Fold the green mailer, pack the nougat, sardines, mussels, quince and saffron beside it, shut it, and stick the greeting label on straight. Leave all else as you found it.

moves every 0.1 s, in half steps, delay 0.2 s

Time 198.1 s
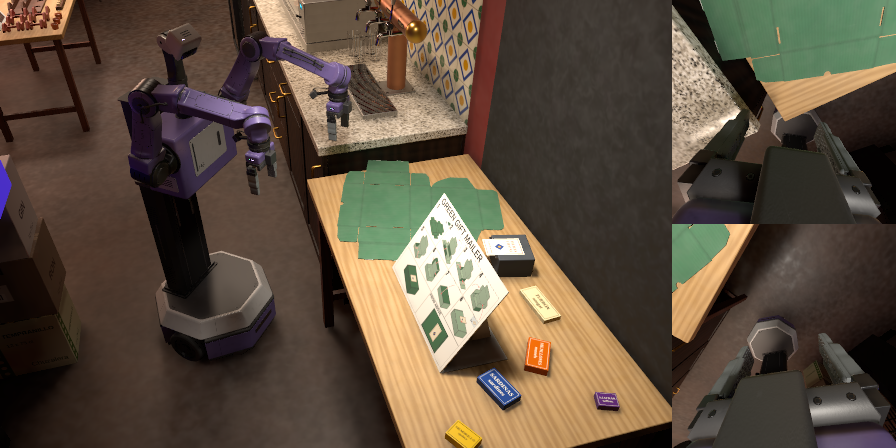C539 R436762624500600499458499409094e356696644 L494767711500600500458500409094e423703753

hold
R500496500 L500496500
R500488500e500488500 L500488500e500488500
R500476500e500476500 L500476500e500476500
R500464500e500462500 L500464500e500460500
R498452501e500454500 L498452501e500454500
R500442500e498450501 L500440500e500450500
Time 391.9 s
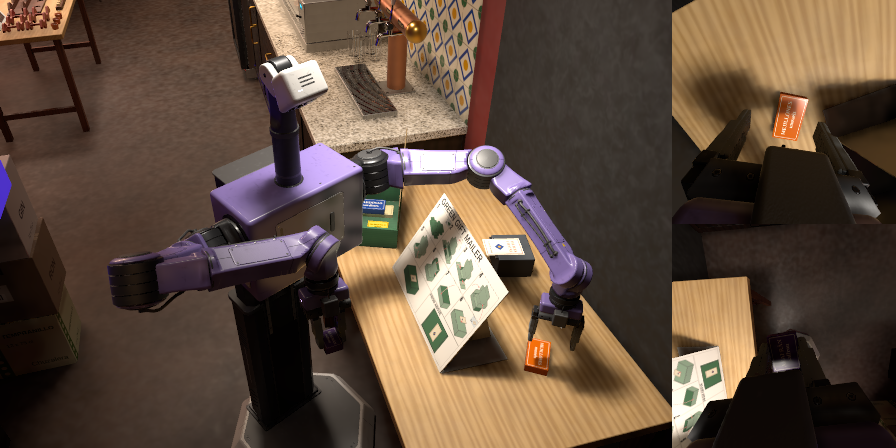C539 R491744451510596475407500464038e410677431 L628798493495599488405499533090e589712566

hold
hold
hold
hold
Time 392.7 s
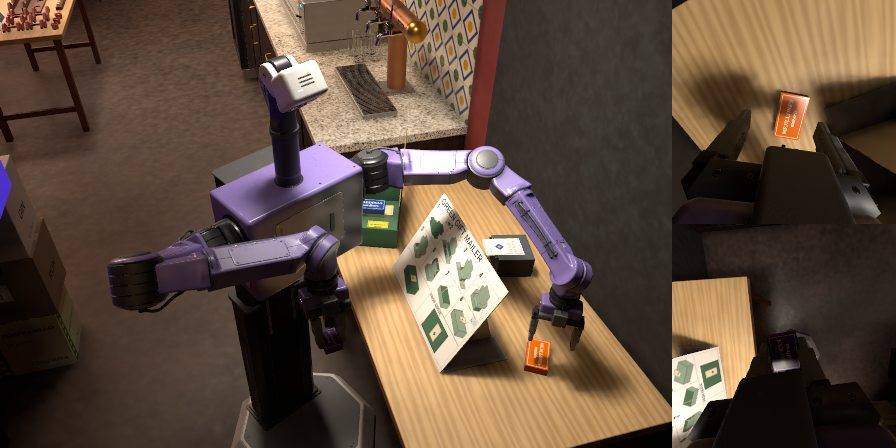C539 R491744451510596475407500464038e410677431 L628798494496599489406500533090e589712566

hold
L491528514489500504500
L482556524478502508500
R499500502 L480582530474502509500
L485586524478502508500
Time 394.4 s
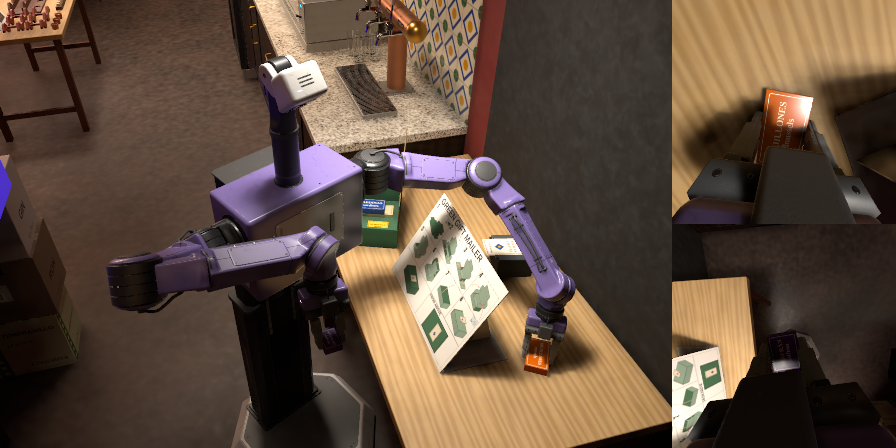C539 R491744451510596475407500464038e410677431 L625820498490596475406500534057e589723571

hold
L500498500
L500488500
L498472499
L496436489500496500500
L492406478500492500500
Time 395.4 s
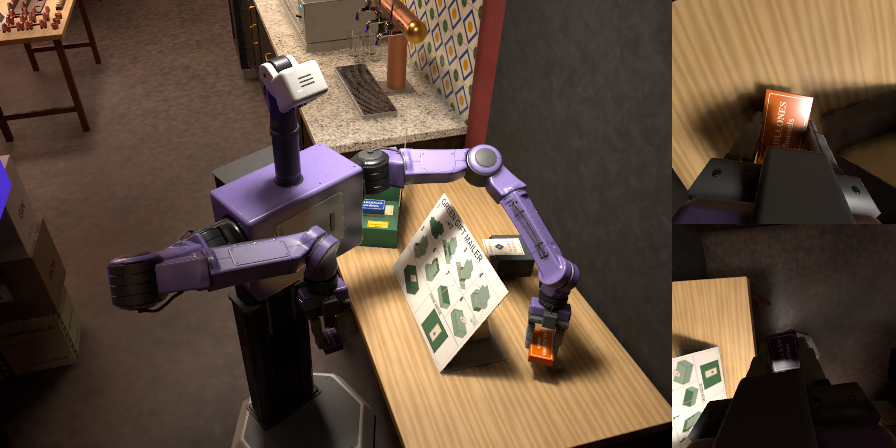C539 R491744451510596475407500464038e410677431 L624803494492596474404500529057e590716574

L467396428500478500500
L458398431500478500500
L445404435500478500500
L434410439500478500500e491454474
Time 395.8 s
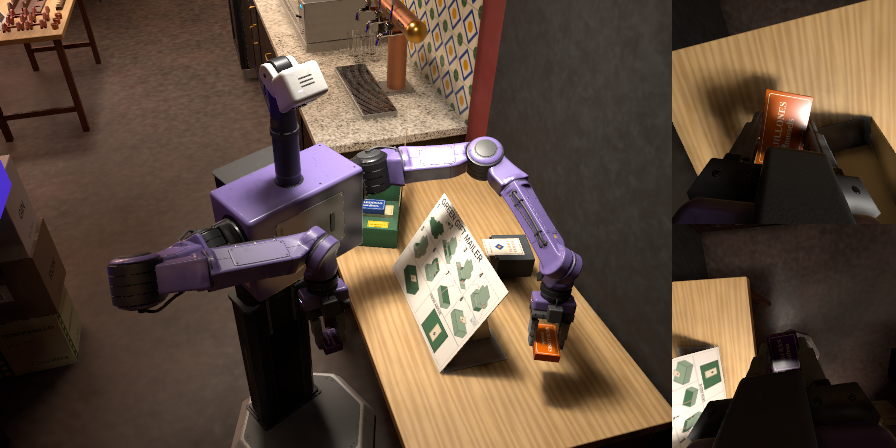C539 R491744451510596475407500464038e410677431 L619785481496596473401500516057e589708570

L417422446499478502500
L404438459499478502500
L390464476499476502500
L380486491500478500500
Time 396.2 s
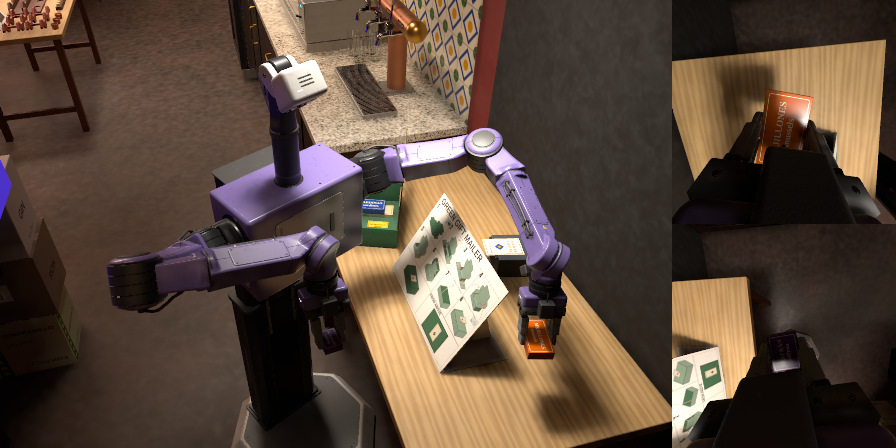C539 R491744451510596475407500464038e410677431 L606770471500596472400500502057e588699566

L377512509502478501500e490470499
L381528520502478501500e492476501
L388546531500478503500e494484500
L394556539500478500500e494486495
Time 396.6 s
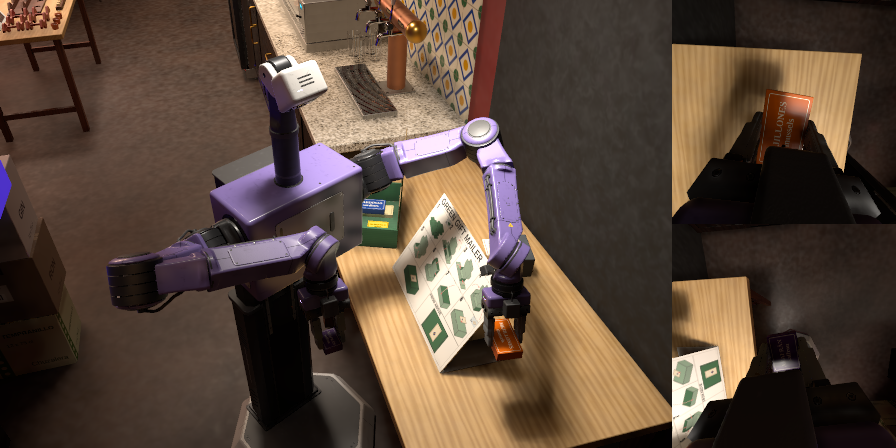C539 R491744451510596475407500464038e410677431 L586768469504596472401500488057e585691565

L399562546500478500500
L402566548500478500500
L408570551500478503500e494496469
L416570550500480503500e497504466
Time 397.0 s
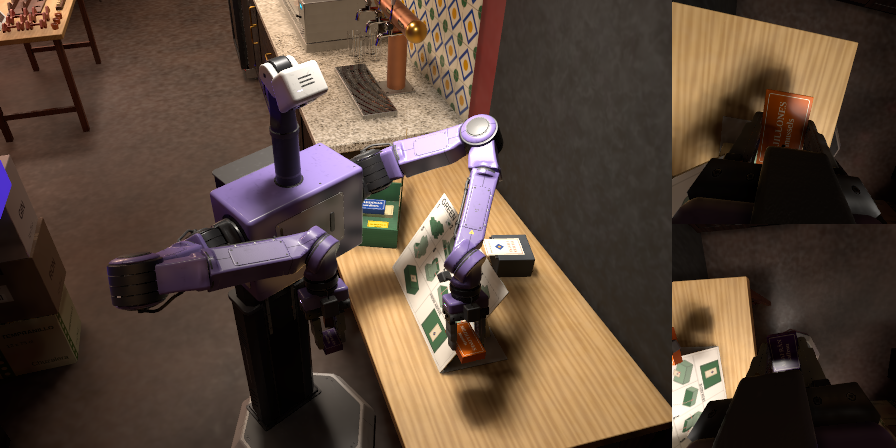C539 R491744451510596475407500464038e410677431 L567778476508596473403501475057e584689564

L442548538500486503500
L470524520
L493504505500498500500
hold
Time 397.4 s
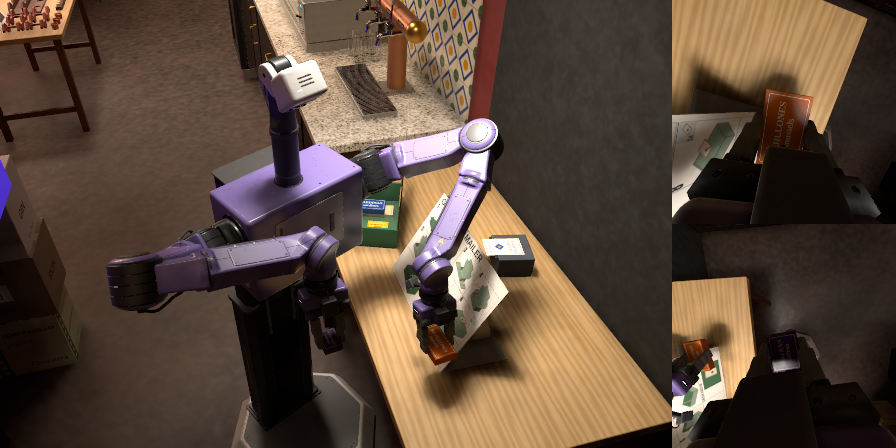C539 R491744451510596475407500464038e410677431 L554789484510596474407500464057e583688558

hold
hold
B495500499
B486500497
B475500495
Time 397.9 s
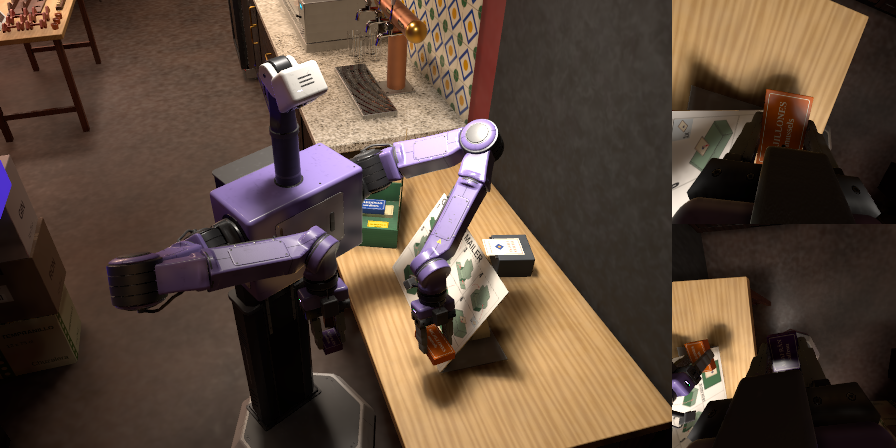C539 R491744451510596475407500464038e410677431 L553789484510596474407500464057e583688558

B465500492
B456500490
B448501488
B441501487
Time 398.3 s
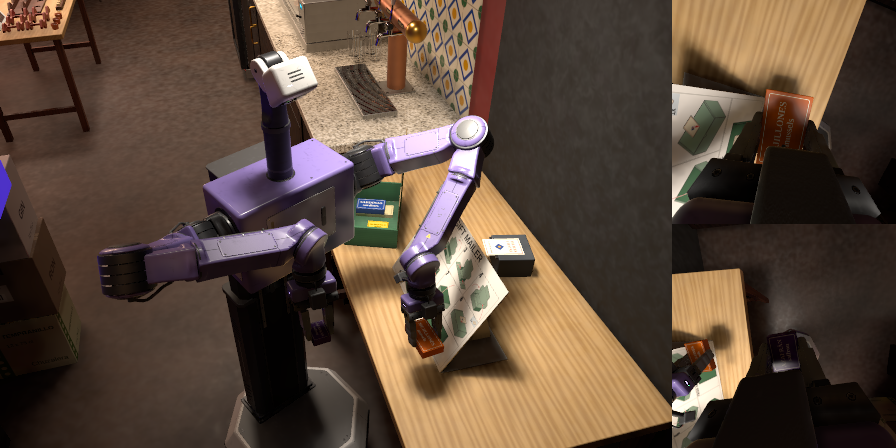C539 R482744459509596475406500465038e403677438 L546789491509596474406500465057e577688564

B436501486
B432501487
B429501485
B428501486
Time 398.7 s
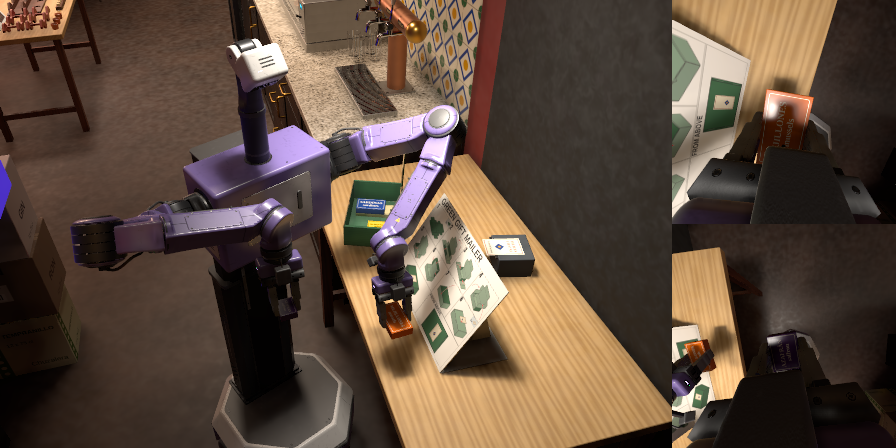C539 R463744477508596474405500469038e384677459 L528789507508596474405500469057e563688577

B429501486
B431501486
B435501487
B441501488
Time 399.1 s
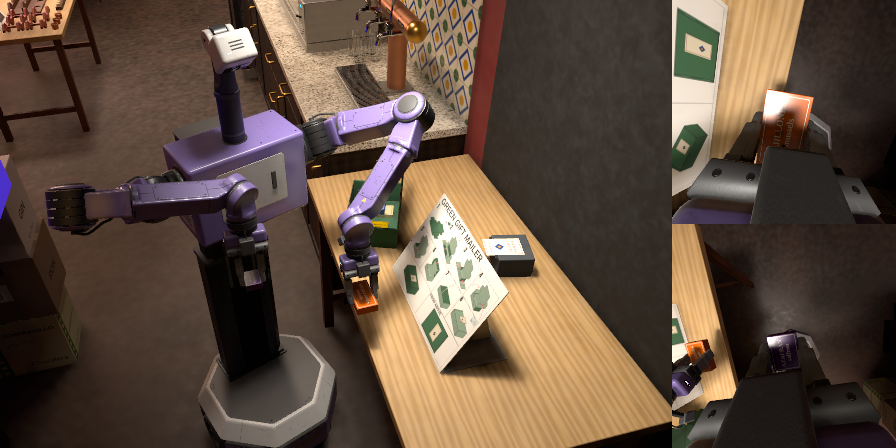C539 R442744501507596474404500472038e362677485 L507789528507596473404500473057e546688596

B448501490
B456501491
B465500494
B475500496
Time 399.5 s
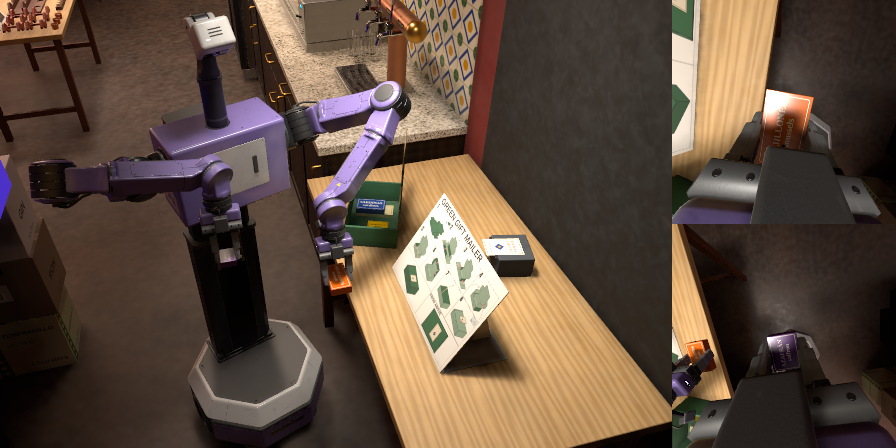C539 R425744520507596473403500476038e344677508 L492789544507596473403500476057e532688612

B485500498
B495500499
B500500506
B500500514
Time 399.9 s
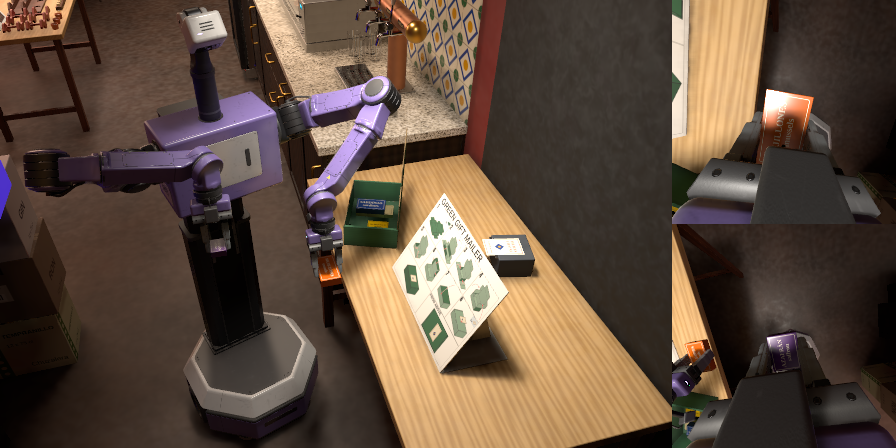C539 R419744528506596473403500477038e337677518 L486789552506596473403500477057e526688620

B499500524
B499500533
L500498507 B498500542
R502500501 B498500550
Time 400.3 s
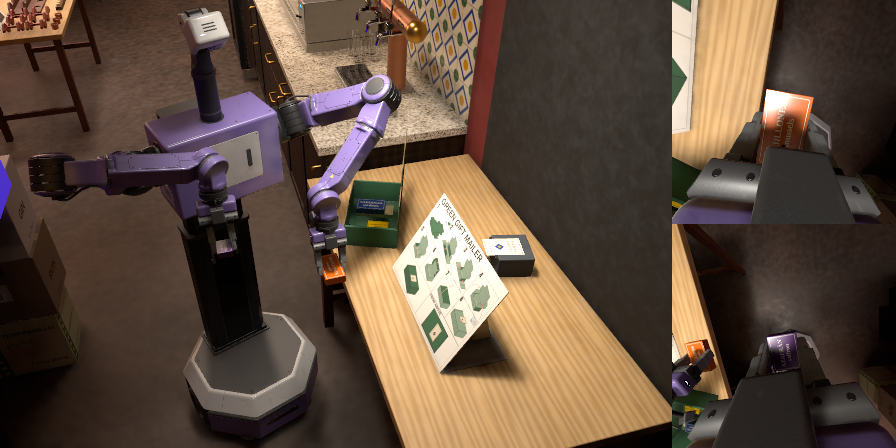C539 R424744528507596474404500472038e340677516 L490789555507596474404500473057e526688624

R503500500 L502500501 B498500557
R503500500 B498500564
L501498501 B497500570
B497500575
